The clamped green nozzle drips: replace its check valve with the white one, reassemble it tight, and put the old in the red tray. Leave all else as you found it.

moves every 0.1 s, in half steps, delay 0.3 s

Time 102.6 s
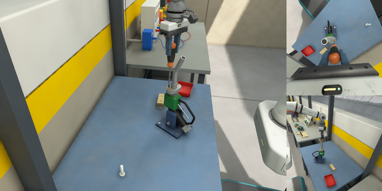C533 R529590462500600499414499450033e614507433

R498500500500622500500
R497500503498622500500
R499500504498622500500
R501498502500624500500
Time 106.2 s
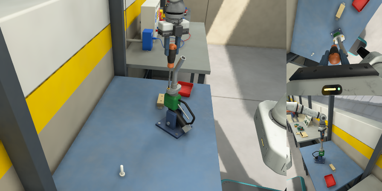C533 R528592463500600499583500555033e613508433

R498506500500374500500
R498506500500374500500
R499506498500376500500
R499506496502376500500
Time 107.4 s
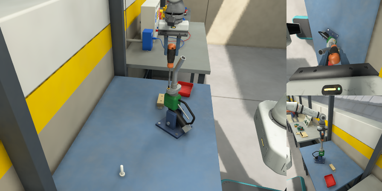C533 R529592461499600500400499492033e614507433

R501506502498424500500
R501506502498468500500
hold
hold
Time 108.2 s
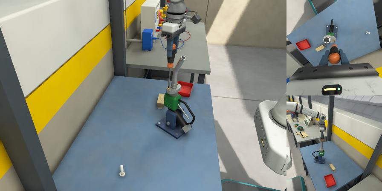C533 R529591462499600500444500417033e614507433

R498498501498618500500
R495500503498622500500
R498500501500622500500
R500498500500622500500
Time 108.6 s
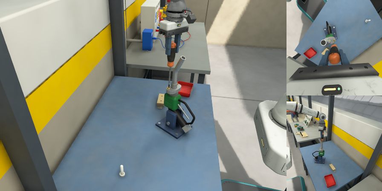C533 R529590461500600500409500459033e614507433

R500498500500624500500
R500500500500624500500
R500500502500624500500
R499500504498622500500
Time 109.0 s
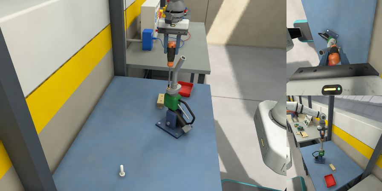C533 R528590462500600500410500544033e614507433

R499500504498622500500
R500500500500624500500
R502498500500624500500
R502498500500622500500
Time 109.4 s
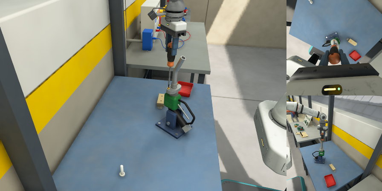C533 R528590462500600499477501597033e613508433

R501498502500622500500
R502500500500624500500
R504500499500624502500
R505500503498624501500
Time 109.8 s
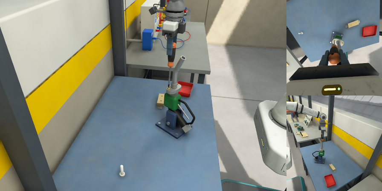C533 R528590462500600500560500580033e613508433

R501498502498622500500
R500498498500622500500
R503500497500624500500
R503498497500624500500
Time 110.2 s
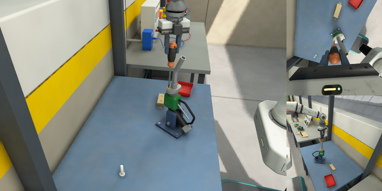C533 R529590463500600499600500504033e614507433

R500498498500624500500
R499500498500622500500
R503502497500622502500
R503502497500616502500
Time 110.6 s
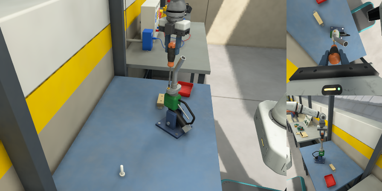C533 R529590462500600500566500425033e614507433

R500508498500574500500
R498512500500522500500
R500510502500456500500
R501508502500406500500
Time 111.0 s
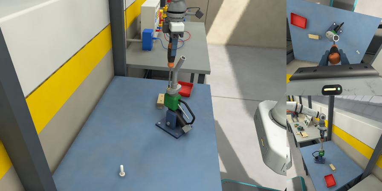C533 R529591461500600500497500400033e614507432

R500508502500382498500
R499506504500376498500
R497508503500374498500
R499508504500374500500
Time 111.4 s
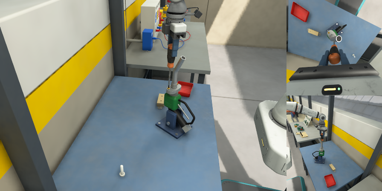C533 R529591462499600500547500412033e614507433

R499506504500376500500
R500504502502376500500
R496504499502374499500
R496506499502374499500
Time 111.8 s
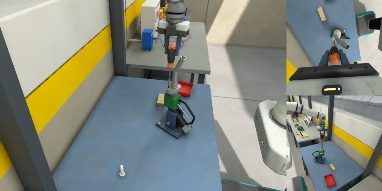C533 R529592462499600499598500480033e614507433

R497506503500376500500
R498506501500376500500
R499506498502374500500
R497506497502374500500
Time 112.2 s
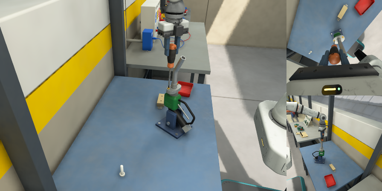C533 R528591462500600500578500563033e613508433

R498506500500376500500
R498506500500376500500
R498506500500374500500
R499506496502374500500
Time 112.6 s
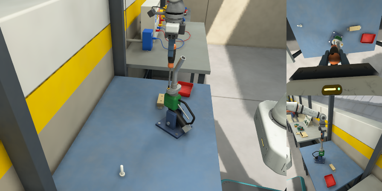C533 R528591462500600500501500600033e613508433

R499506498500376500500
R499506498500376500500
R500506498500374500500
R504506499500374502500
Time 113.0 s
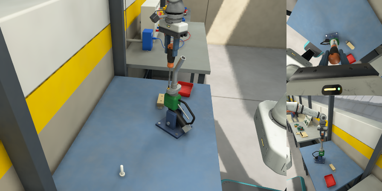C533 R528591462500600500423500564033e613508433

R504506499500376502500
R502506499500376500500
R500506500500374498500
R500506500500382498500
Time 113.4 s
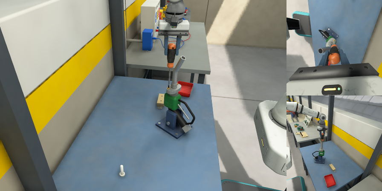C533 R529591461499600500402499482033e614507433

R501506502498424500500
hold
R500506498500494500500
hold
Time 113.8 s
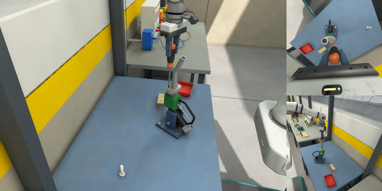C533 R529591461500600500440500420033e614507433

hold
R500498502498498500500
R500490502498506500500
R500488502498548500500
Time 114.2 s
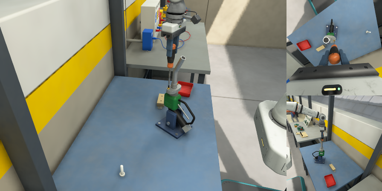C533 R529591461500600501442500418033e614507432

R499492498500594500500
R499498498500616500500
R498500500500620500500
R498500500500622500500
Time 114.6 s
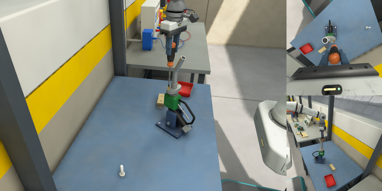C533 R529590461500600500419500441033e614507433

R497500503498624500500
R497500503498622500500
R500500502500622500500
R501498502500622500500
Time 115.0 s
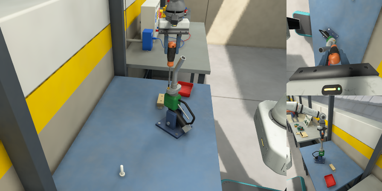C533 R528590461500600500403500524033e613508433

R500498500500624500500
R500500502500624500500
R500500500500622500500
R500498500500622500500
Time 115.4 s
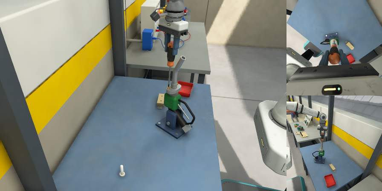C533 R528590462500600500457500590033e613508433

R505498505498622501500
R505500505498622501500
R502500500500622500500
R502500499500622500500
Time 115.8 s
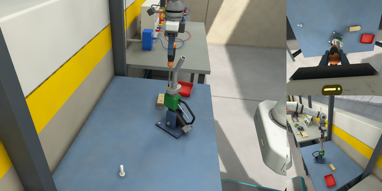C533 R528590462500600500542500591033e613508433

R500500498500622500500
R501498502498624500500
R502498500498624500500
R503500497500622500500
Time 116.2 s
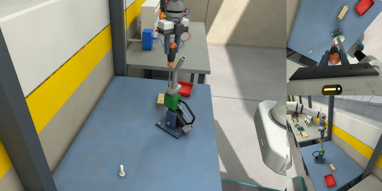C533 R529590463500600500597500526033e614507433

R503498497500622500500
R500498498500622500500
R500500498500622500500
R500502498500622500500
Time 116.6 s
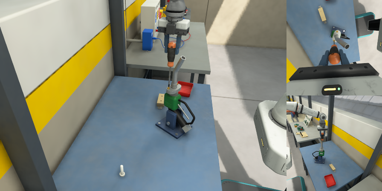C533 R529590462500600500581500442033e614507433

R503502497500616502500
R500508498500574500500
R500512500500522500500
R500510502500458500500
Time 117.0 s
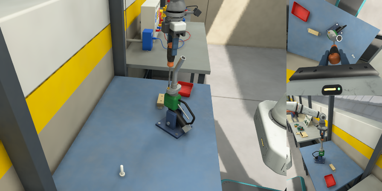C533 R529590462500600500509500400033e614507433

R501508502500410500500
R498508501500386498500
R500508500502380499500
R501508504500378500500
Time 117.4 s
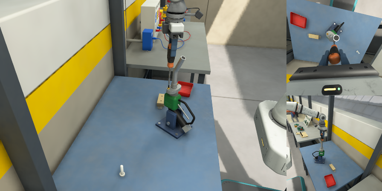C533 R529591462499600500527500404033e614507433

R501508504500378500500
R497506503500380498500
R496506501502380499500
R500506502502380500500
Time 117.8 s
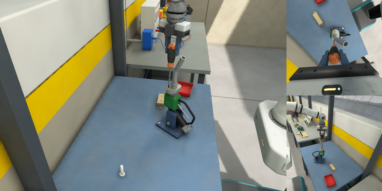C533 R529591462499600499590501457033e614507433

R500506500502380500500
R496506499502380499500
R496506499502378499500
R496506501500378498500
